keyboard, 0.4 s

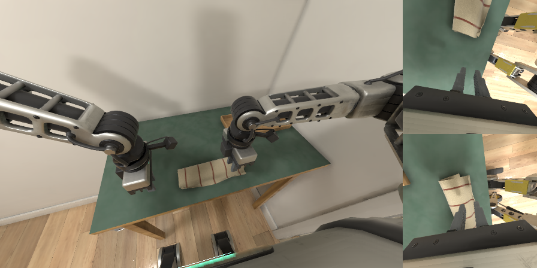R 103 398 222, 1 100 -4, 27 -4 -96, 20. L -146 383 153, 1 100 -3, 27 -3 -96, 20. Base. Head -12 48. Camera 473, 0 74 67, 100 0 0

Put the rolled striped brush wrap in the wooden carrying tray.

R> a55 r1 w14 i2 j1 L> a79 r13 i2
